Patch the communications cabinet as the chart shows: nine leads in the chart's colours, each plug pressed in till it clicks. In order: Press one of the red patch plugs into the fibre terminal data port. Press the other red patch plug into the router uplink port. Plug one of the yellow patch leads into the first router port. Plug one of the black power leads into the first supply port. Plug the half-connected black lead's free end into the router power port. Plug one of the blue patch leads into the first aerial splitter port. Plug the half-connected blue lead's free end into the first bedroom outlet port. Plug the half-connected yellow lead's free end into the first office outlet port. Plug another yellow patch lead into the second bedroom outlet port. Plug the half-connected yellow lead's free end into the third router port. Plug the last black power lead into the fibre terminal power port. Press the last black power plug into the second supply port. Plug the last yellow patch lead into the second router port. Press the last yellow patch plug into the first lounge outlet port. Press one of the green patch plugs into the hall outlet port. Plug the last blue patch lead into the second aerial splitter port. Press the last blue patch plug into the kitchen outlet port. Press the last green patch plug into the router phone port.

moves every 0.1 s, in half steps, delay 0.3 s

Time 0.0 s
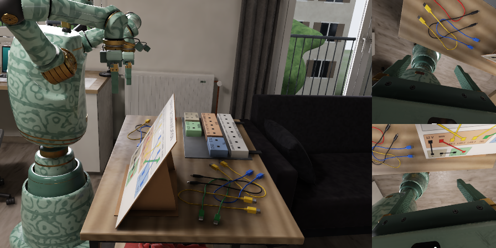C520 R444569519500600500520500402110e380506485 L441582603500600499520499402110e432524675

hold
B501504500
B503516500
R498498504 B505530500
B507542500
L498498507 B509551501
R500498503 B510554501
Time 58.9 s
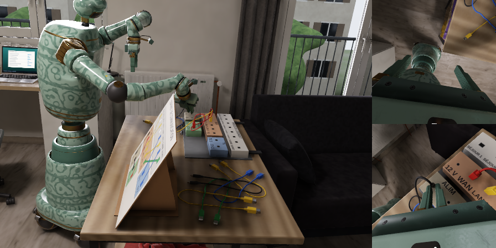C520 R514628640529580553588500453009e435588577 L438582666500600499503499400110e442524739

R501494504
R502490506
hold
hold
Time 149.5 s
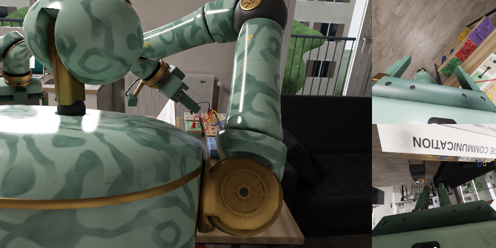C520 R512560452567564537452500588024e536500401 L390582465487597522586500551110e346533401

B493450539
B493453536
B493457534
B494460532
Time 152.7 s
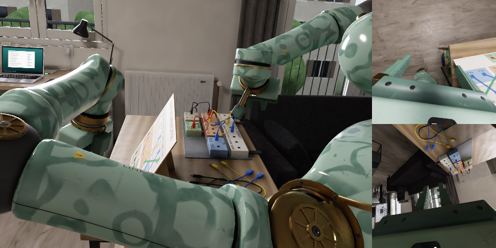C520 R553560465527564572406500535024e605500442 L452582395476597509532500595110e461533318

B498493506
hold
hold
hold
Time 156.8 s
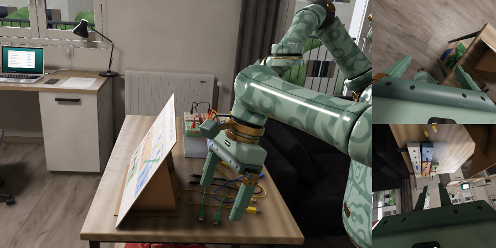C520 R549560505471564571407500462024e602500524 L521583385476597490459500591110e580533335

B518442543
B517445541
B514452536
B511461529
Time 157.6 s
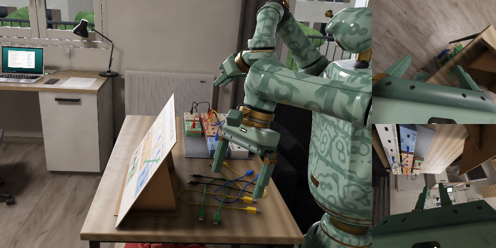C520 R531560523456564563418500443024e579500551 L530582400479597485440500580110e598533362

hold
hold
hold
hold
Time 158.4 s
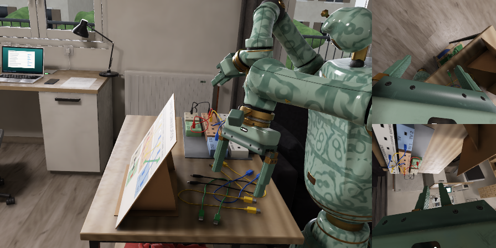C520 R529560523455564562419500441024e576500554 L530582400479597485439500579110e600533366

R507520502
R513540502500502500512
R517560501
R520572501500504500513
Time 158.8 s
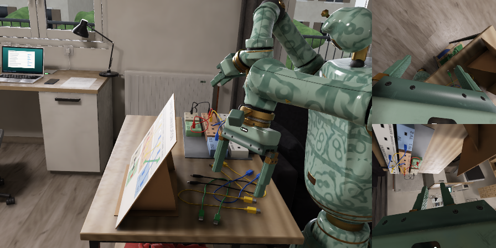C520 R530562523455564562419500441031e575501554 L531582400479597485439500579110e600533366

R522584504500504500500
R525592504500504500500
R528596505500504500500
R527594503499504498500
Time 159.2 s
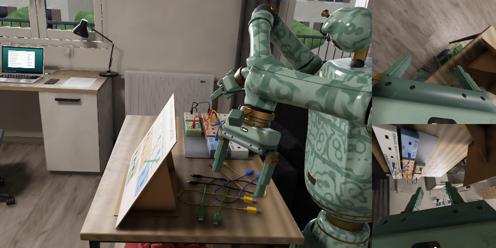C520 R533575524456564563418500443056e571506553 L530582400479597485439500579110e600533366

R527592503499504498500
R525594504500504500500
R521588503500504500500
R517582501499504498500
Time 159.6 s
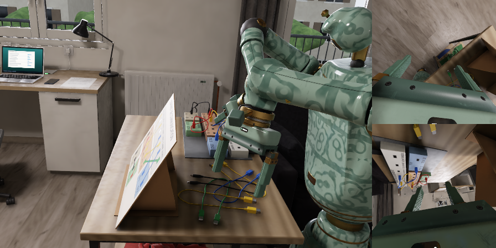C520 R539599525459564565416500446056e560521548 L531582400479597485439500579110e600533366

R514574501499504498500
R510562502
R506552500
R503540500
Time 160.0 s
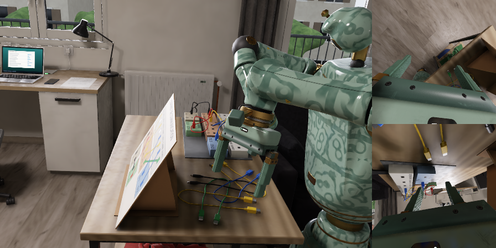C520 R543618525461564566414500449056e554536543 L530582400479597484439500579110e600533366

R503522500
hold
hold
hold
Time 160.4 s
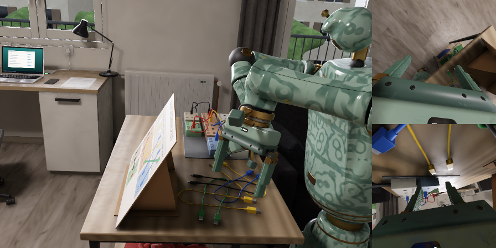C520 R544627525461564566414500449056e552543541 L530582400479597485439500579110e600533366

R496516501500494500468
R491534502500486500500
R494540502500488500500
R500536500
R502528499
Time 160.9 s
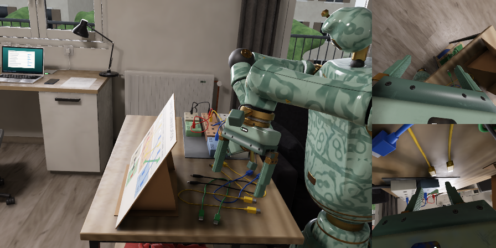C520 R543630525459564565416500446026e552545541 L531582400479597485439500579110e600533366

R502522499
R501514502
R501506502
hold
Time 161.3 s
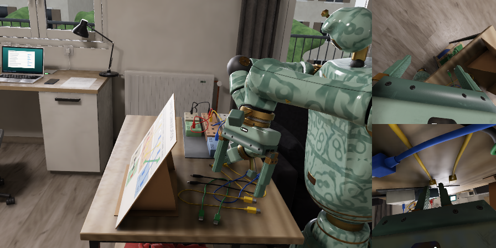C520 R542637525456564563418500443024e552551540 L530582400479597485439500579110e600533366

hold
R501504502499500498476
hold
hold
R503504503
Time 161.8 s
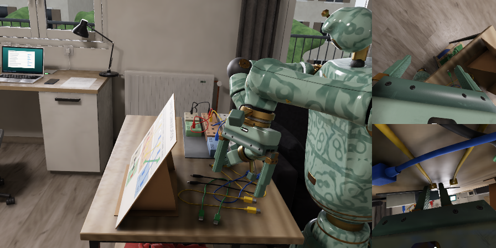C520 R542638525456564563418500443024e552551540 L531582400479597485439500579110e600533366

hold
hold
R501480502496498495500
R502458499491494492500
R500446497484488488500
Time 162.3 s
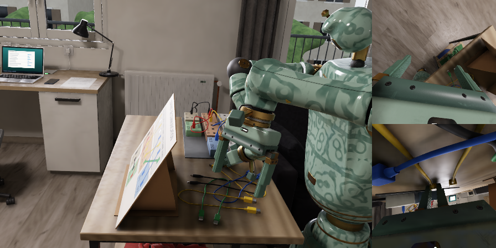C520 R542638525455564563418499442014e552551540 L531582400479597485439500579110e600533366

R502446499480482483500
R503448503477482480500
R505450509477482480500
R507452517477480480500
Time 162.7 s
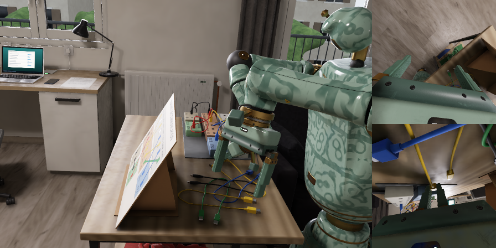C520 R542629525457573553423500437014e552541552 L531582400479597485439500579110e600533366

R510456523479480479500
R509460529479480476500
R511464533480480475500
R512468538482482476500
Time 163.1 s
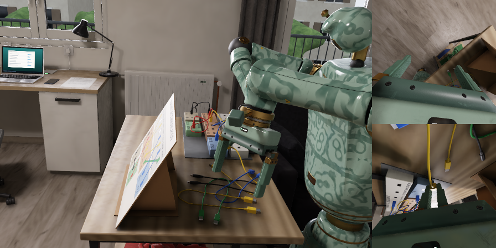C520 R544618527463587533433500426014e558534575 L530582400479597485439500579110e600533366

R514470541483482475500
R516474542485480473500
R515476545485480473500
R515480548485482473500
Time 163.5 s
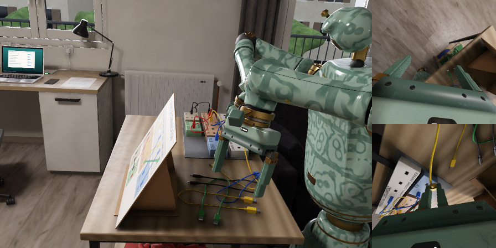C520 R546611535477596515445500417014e569534597 L530582401479597485439500579110e600533366

R517484549486480472500
R517488549489480472500
R518490551491480471500
R518494554492480470500
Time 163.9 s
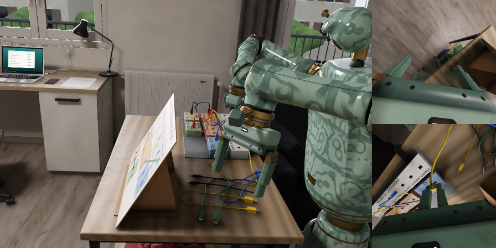C520 R549606546496600501458499409014e582537611 L531582401479597485439500579110e600533366

R518496554492480470500
R518496554493480471500
R519498555495480470500
R518506554496480469500
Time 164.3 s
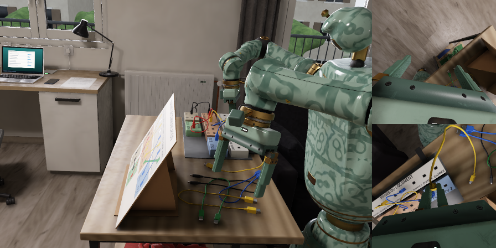C520 R553604557519598494472500404014e589540617 L531582401479597485439500579110e600533366

R516514552496480469500e490514498
R513528542499480469500e478522493
R511542530501480470500e463518482
R509550516500480473500e458524476 Le502500499
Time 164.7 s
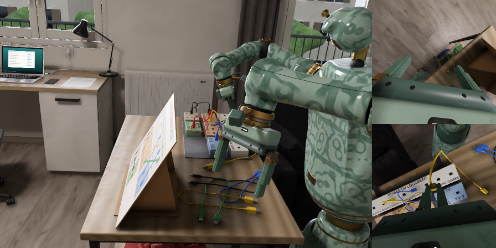C520 R557605569542591493486499401014e589542618 L531582401479597485439500579110e600533366

R505552506501484477500e462530478
R504548502501492489500e471526483
R503540500500496497500
R501522502
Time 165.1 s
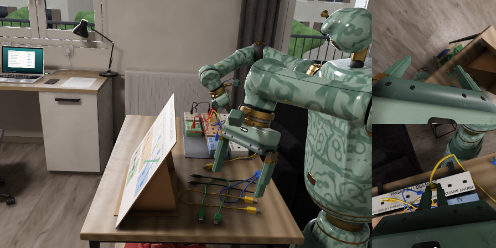C520 R559614575561579500501500400014e581548613 L530582400479597485439500579110e600533365

hold
R502500499
hold
hold
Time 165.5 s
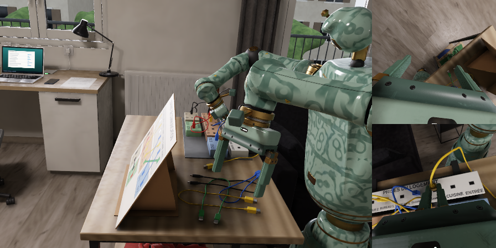C520 R559621575564577502504500400014e579550612 L530582401479597484439500579110e600533366

R501504502502502499500
R501510502
R501514502
R500512503502500499500
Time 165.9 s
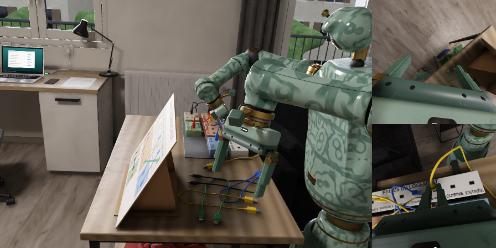C520 R560622575564577502504500400014e579550612 L530582401479597484439500579110e600533366

R501510502
R501506502
R500506500
R500510500
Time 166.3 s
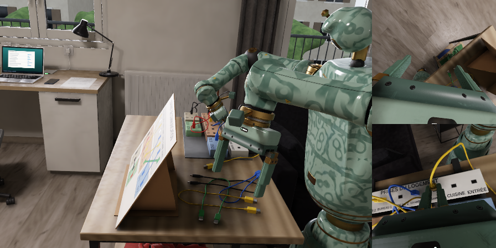C520 R560625575565576503503501400014e578552611 L530582401479597484439500579110e600533366

R503512500
R503512500
hold
hold
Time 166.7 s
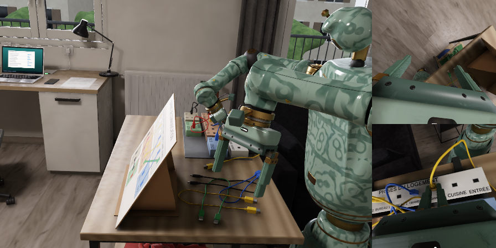C520 R560626576565576503503502400014e577553611 L531582401479597484439500579110e600533366

hold
R503512500
R503520500
R504522499
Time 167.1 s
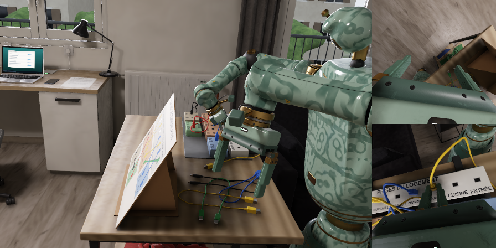C520 R560627576565576503503502400014e577553611 L531582400479597484439500579110e600533366

R506518500
R507518499
hold
R504512499
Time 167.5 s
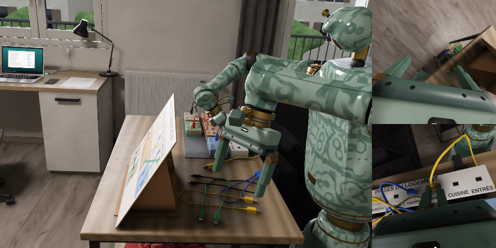C520 R560629576566575503503502400014e577554610 L531582400479597485439500579110e600533366

R503506500
R500500500
R500496500
R499494498
hold
